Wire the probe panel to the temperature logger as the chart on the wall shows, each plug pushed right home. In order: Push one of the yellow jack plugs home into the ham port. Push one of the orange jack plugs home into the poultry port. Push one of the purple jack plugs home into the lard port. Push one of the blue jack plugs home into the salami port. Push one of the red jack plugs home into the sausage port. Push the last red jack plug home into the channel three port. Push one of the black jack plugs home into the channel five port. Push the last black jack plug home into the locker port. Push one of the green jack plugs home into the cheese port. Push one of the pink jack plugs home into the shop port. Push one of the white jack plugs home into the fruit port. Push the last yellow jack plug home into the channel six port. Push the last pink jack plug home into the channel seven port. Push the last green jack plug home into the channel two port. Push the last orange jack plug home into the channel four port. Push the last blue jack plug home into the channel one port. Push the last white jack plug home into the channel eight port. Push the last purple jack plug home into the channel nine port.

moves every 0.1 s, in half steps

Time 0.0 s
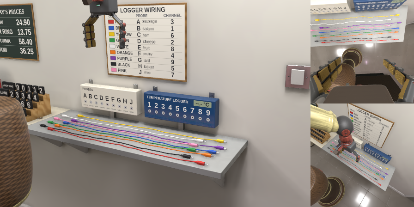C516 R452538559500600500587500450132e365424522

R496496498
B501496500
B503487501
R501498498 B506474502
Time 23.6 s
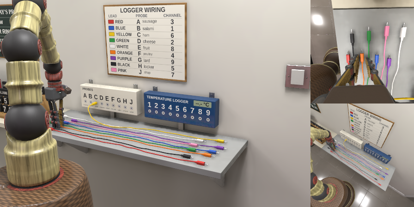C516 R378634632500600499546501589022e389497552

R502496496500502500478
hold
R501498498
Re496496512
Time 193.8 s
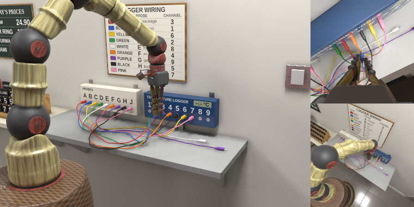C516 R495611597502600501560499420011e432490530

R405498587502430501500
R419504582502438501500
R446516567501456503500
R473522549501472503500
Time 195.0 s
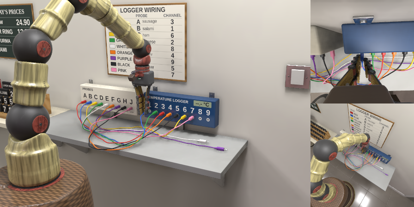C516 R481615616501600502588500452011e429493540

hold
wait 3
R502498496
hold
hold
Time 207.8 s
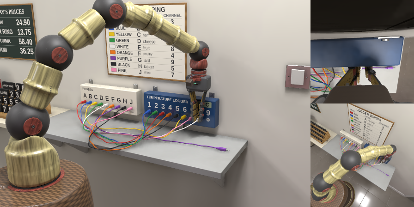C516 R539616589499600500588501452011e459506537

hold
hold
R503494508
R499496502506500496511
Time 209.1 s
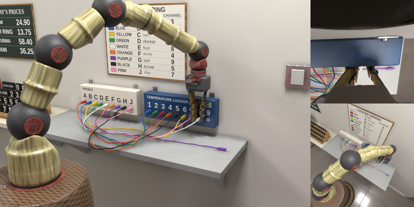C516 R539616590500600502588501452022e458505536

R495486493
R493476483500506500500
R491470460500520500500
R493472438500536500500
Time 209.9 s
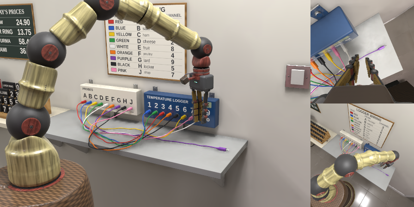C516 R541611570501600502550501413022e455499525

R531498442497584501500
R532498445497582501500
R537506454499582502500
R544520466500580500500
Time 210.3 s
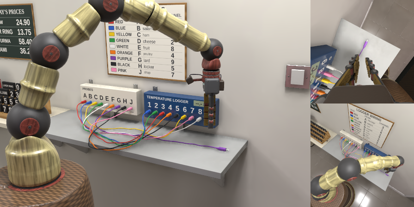C516 R549612559500600501491501400022e460501522

R543550481498568499500
R535572493498552499500
R519568498498532499500
R507546499501514498500
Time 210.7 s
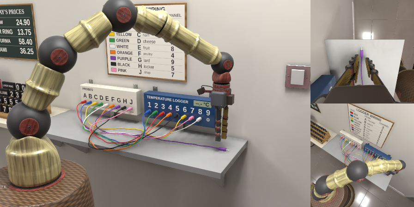C516 R556623557499600500455499411022e469509523

R498518499501504498500
hold
hold
R498498499
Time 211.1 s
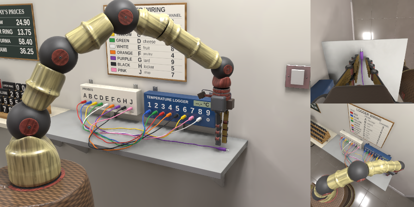C516 R557627557500600500452500412022e470510523

hold
hold
hold
R496504500
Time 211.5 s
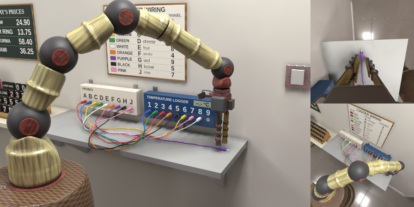C516 R557628557500600500452500412022e470510523

R496512500
R496520500
R497520501
R496516500
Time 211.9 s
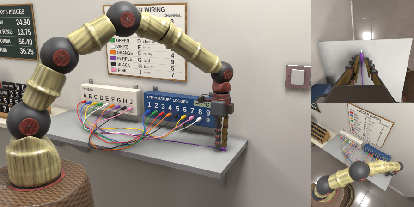C516 R557633557500600500452500412022e471512524

R498508499
R498502499
hold
R496496498501500498478
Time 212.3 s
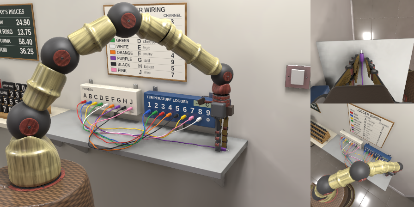C516 R557634557500600500452500412022e471513524

hold
hold
hold
hold
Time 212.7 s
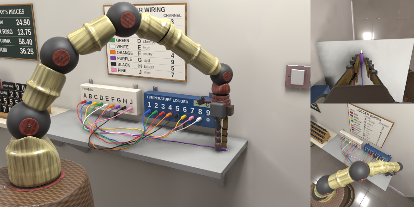C516 R557634557500600500452500412015e471512524

hold
hold
hold
hold
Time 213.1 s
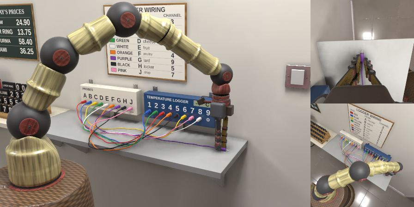C516 R557634557500600500452500412011e471512524

hold
hold
hold
R496480504500490500500
R491458509500480500500
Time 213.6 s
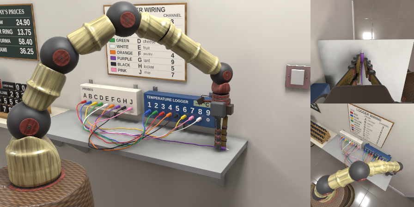C516 R556632557500600500456500410011e471512524

R487428518500462500500
R480412526500446500500
R477422533500434500500
R474448534500428500500
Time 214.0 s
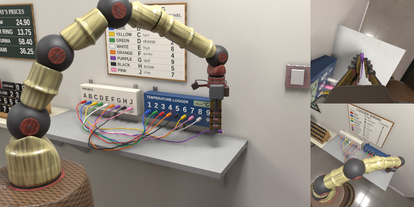C516 R552616563501600500495500400011e464505524

R474476534500426500500
R476490535501426498500
R477496533500426500500
R474496534502426501500
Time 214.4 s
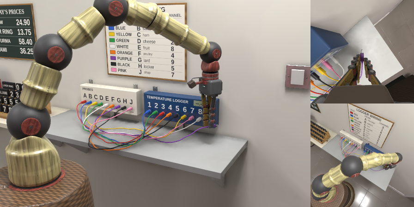C516 R548615570501600500548500412011e461504527

R474496534502426501500
R477496533503428499500
R481496533501440498500
R487496530501454498500
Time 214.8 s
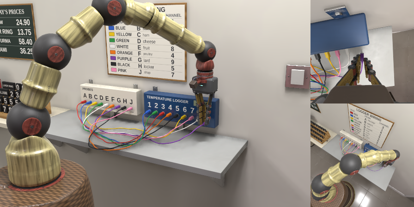C516 R544615578501600501583500444011e459503529

R494496521500472500500
R498496513502486501500
R500496504
hold
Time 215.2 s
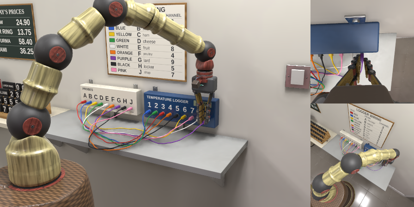C516 R544615580500600502588501452011e460504531

hold
hold
R497496501
R497496501498500499500
hold
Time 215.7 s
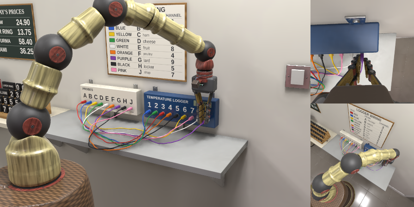C516 R544615580500600502588501452011e460504531

hold
hold
R499496502
R502496505
R504496509
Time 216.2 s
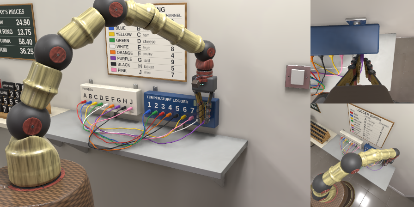C516 R544615581500600502588500452011e460505532

R504496509
R503498508
R501496507
hold
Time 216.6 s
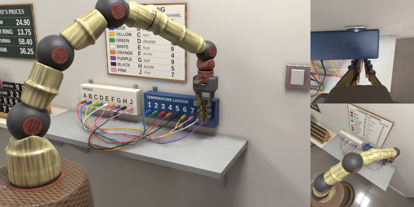C516 R545615583500600501588501452011e461506533

hold
R499494502
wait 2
R503494508
R506492514
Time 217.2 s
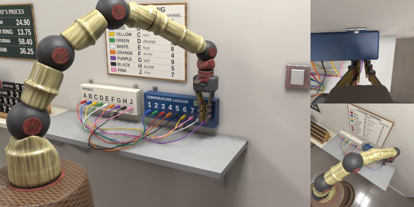C516 R546615583500600501588501452011e462506533

R508492520
R508492520
R508490520
R509490518
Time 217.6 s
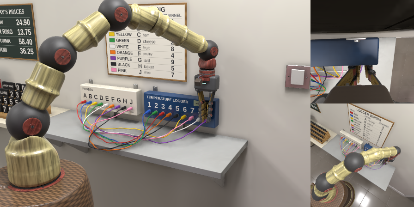C516 R547615585499600499588501452011e463508535

hold
hold
R503492508
R499494502506500496511
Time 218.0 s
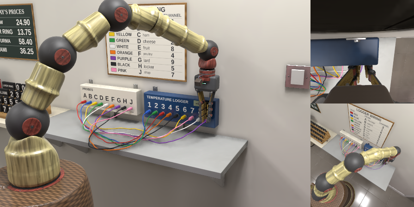C516 R547615585499600500588501452011e463509535

hold
hold
R498494504
R495496497501500498500
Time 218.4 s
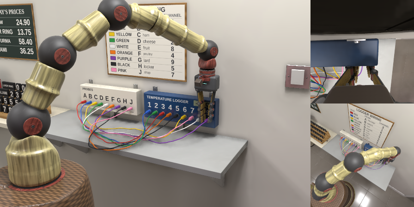C516 R547615586500600502588501452022e463508534

hold
hold
hold
hold
R496486496
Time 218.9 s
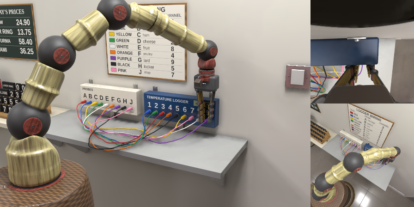C516 R547615585500600502588501452022e462507534

R493470492
R485444477
R474426458500500500538
R464408437
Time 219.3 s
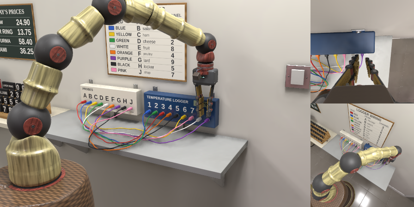C516 R545608582501600502588500452022e457501530

R457406425
R454418423
R459438430
R470462449
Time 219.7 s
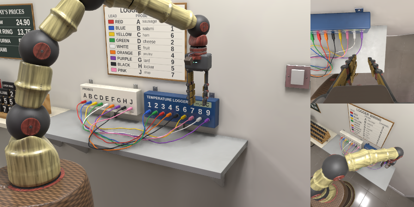C516 R536591567501600503588500452040e445490519

R480482468
R489494486
hold
hold
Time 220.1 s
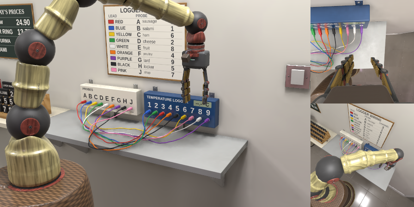C516 R533587561501600502588501452060e442489517

hold
R496496498
hold
hold
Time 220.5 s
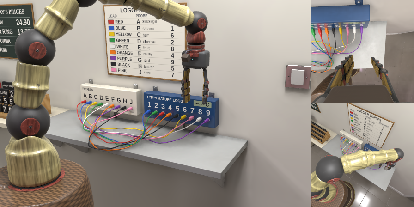C516 R533587561500600502588501452060e442489517

hold
hold
hold
hold
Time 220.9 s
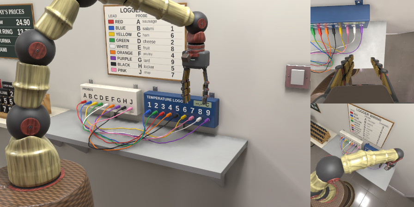C516 R533587561500600502588501452060e442489517

done
